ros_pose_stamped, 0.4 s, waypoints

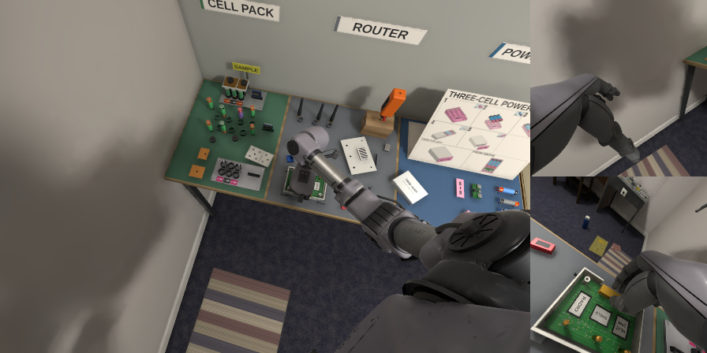R 321 -330 35, 1 -4 -100, -59 81 -4, 12, tips 15 34 124, 22 61 125, 5 62 125, -11 40 62, -27 38 57. L 196 293 218, 22 -20 -96, -89 -45 -11, 96, tips 15 12 123, 26 -105 124, 5 -106 125, -16 -106 122, -40 -102 103. Base. Camera 202 -37 909, 27 -24 -93, -66 -75 0
right_pose: {position: {x: 0.3210, y: -0.3297, z: 0.0346}, orientation: {x: 0.309, y: -0.951, z: 0.020, w: 0.002}}
right_gripper: {position: 0.0124}
right_thumb: {thumb_x: 0.0153, thumb_y: 0.0339, thumb_z: 0.1237}
right_index: {index_x: 0.0217, index_y: 0.0609, index_z: 0.1251}
right_middle: {middle_x: 0.0050, middle_y: 0.0617, middle_z: 0.1248}
right_ring: {ring_x: -0.0114, ring_y: 0.0404, ring_z: 0.0618}
right_little: {little_x: -0.0272, little_y: 0.0382, little_z: 0.0571}
left_pose: {position: {x: 0.1956, y: 0.2928, z: 0.2176}, orientation: {x: 0.838, y: -0.525, z: 0.147, w: 0.027}}
left_gripper: {position: 0.0960}
left_thumb: {thumb_x: 0.0150, thumb_y: 0.0120, thumb_z: 0.1231}
left_index: {index_x: 0.0259, index_y: -0.1054, index_z: 0.1244}
left_middle: {middle_x: 0.0050, middle_y: -0.1062, middle_z: 0.1253}
left_ring: {ring_x: -0.0161, ring_y: -0.1063, ring_z: 0.1217}
left_little: {little_x: -0.0397, little_y: -0.1020, little_z: 0.1032}
base: {forward: 0.0000, left: 0.0000, turn_left: 0.000}

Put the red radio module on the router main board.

right_pose: {position: {x: 0.3207, y: -0.3296, z: 0.0368}, orientation: {x: 0.309, y: -0.951, z: 0.020, w: 0.002}}
right_gripper: {position: 0.0220}
right_thumb: {thumb_x: 0.0153, thumb_y: 0.0289, thumb_z: 0.1237}
right_index: {index_x: 0.0217, index_y: 0.0659, index_z: 0.1251}
right_middle: {middle_x: 0.0050, middle_y: 0.0647, middle_z: 0.1248}
right_ring: {ring_x: -0.0115, ring_y: 0.0402, ring_z: 0.0658}
right_little: {little_x: -0.0273, little_y: 0.0377, little_z: 0.0591}
left_pose: {position: {x: 0.1955, y: 0.2929, z: 0.2176}, orientation: {x: 0.838, y: -0.525, z: 0.147, w: 0.027}}
